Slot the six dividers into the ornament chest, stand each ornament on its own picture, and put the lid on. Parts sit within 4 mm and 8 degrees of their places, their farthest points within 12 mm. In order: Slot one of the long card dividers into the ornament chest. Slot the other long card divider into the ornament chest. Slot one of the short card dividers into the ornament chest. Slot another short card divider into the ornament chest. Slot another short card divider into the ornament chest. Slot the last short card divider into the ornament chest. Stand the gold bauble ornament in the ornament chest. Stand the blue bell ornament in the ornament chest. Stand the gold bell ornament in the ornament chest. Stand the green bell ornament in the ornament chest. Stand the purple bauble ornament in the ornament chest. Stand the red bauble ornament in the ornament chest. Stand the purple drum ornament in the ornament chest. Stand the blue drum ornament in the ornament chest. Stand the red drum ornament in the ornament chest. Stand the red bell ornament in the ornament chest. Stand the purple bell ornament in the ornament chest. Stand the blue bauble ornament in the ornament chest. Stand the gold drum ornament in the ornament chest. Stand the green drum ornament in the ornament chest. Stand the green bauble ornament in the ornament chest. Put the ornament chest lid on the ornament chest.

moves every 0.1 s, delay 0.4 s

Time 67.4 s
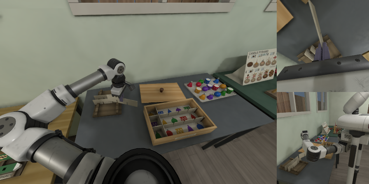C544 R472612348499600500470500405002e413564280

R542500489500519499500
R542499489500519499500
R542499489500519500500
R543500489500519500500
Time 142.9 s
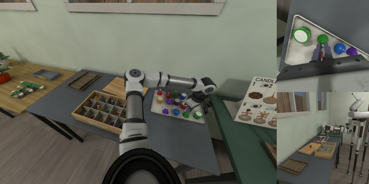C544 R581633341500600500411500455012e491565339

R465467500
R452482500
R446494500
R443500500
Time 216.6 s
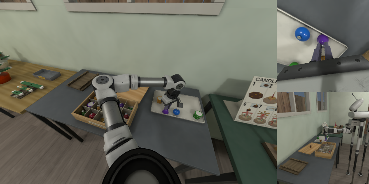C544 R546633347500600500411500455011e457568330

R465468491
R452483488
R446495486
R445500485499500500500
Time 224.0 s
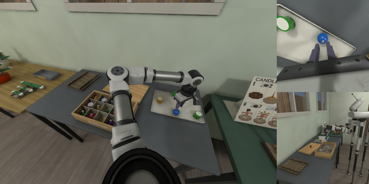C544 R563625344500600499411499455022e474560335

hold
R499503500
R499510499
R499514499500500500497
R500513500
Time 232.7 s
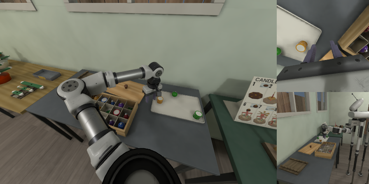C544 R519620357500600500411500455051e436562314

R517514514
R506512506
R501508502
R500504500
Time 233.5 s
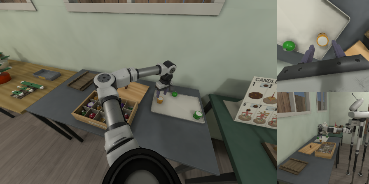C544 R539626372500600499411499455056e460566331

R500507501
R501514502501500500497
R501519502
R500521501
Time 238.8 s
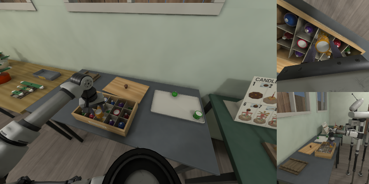C544 R436618330500600501409500459044e406571245

R500509501
R500520502
R501530502
R501533500
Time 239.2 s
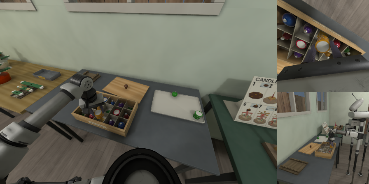C544 R436619330500600500409500459044e406572245

R500528500
R500519500
R500511500
R500506500
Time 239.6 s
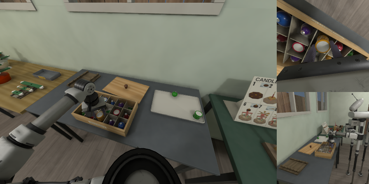C544 R436628330500600500409500459044e406575245

hold
R500501500
hold
hold
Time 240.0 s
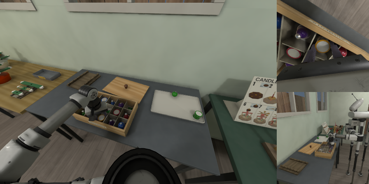C544 R436636330500600500409500459044e406580245

R500500500499500500503
hold
R500496500
R500488500
R500478500
R500470500
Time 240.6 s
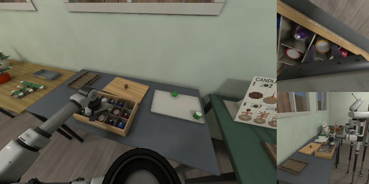C544 R436636330500600500409500459044e406580245

R508468500500499500500
R522472501500498500500
R537481503500496500500
R549491504500493500500
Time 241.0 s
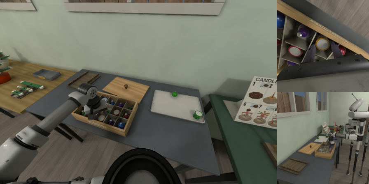C544 R436631330500600500409500459047e406577245

R555498503500491500503
R557500503500491500500
R557500503500491500500
R556500503501491500500
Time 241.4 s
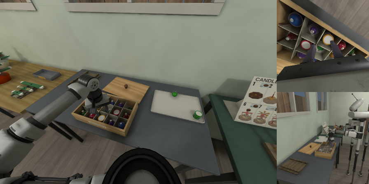C544 R447620331500600500411500455047e407570253

R556500503501491499500
R557500504500491499500
R557500504500491500500
R557500503500491500500
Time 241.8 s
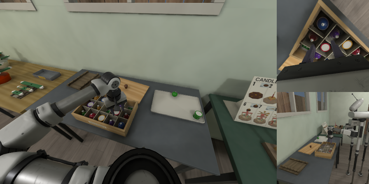C544 R468619332499600500417499445050e408567265

R556500503500491499500
R556500503500491499500
R556500503501491500503
R556500503501491500500
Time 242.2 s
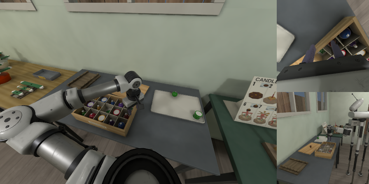C544 R492619333499600500425500434050e416562286

R557500504501491499500
R556500504500491499500
R556500503500491500500
R556500503500491500500
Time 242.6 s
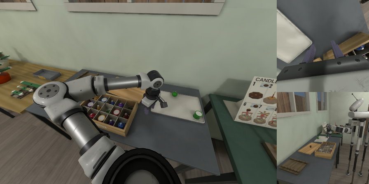C544 R516619334499600500434499425050e430557307

R557500503501491499500
R556500503501491499500
R556500503501491500500
R556500503500491500500
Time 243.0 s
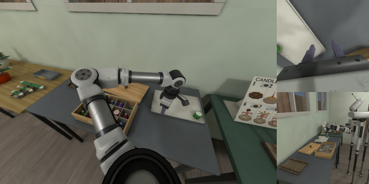C544 R540620335500600499444499417053e451554323

R557500503500491499503
R556500503501491499500
R554503503501493500500
R550509503501496500500
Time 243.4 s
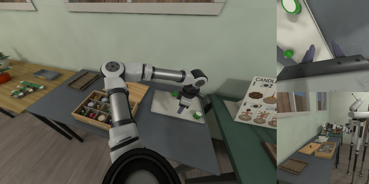C544 R563620336500600500456500410053e474553333

R538513502
R521515502
R508512502500500499500
R502508501
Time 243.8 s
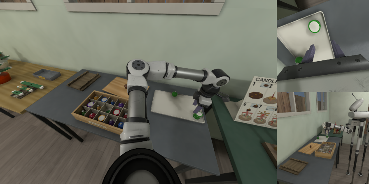C544 R587620337499600500468499405056e497554336

R501504500
hold
hold
hold
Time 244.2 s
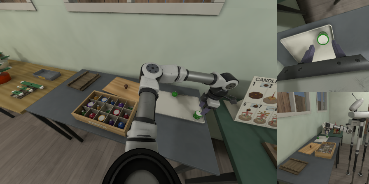C544 R598625338500600500469500405056e508558337

R498506499
R497513499500500500497
R498520500
R499522501
R500518500
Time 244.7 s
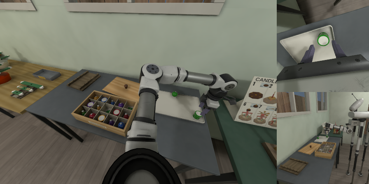C544 R598626338500600500469500405056e508558337

R500512500
R500507500
R500504500
hold
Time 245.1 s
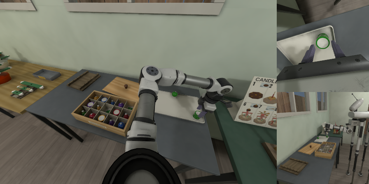C544 R597634338500600500469500405053e508562337

hold
R500500500500500500497
hold
hold
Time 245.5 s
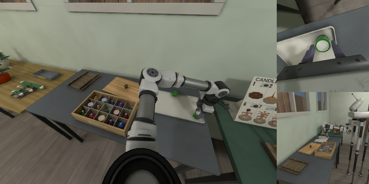C544 R597637338500600500469500405053e508563338

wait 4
R500500500500500500497
hold
R500500500500500500497
hold
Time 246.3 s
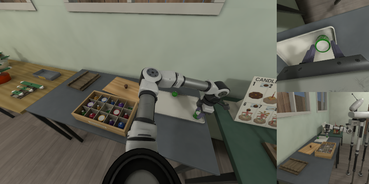C544 R597637338500600500469500405050e508564338

R500500500500500500497
hold
hold
hold
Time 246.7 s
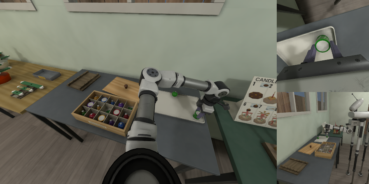C544 R597637338500600500469500405044e508564338

hold
R500491500
R500479500
R500463500
R496454500
R482456502500498500500
R465467504500495500500
R452482506500492500500
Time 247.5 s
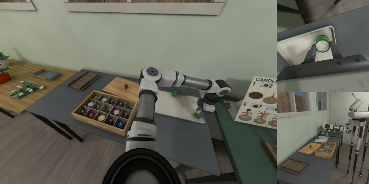C544 R597632338500600500469500405043e508559337

R446494507500489500500
R444500506499488500500
R444500506499488501500
R444500507500488501500
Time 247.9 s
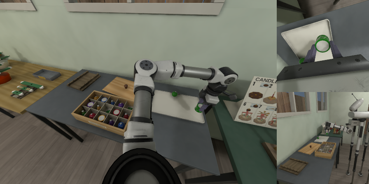C544 R590616339500600500472500404043e500552336

R443500507500488500500
R443500506500488500500
R444500506499488501500e450509480
R444500506499488501500e451518479
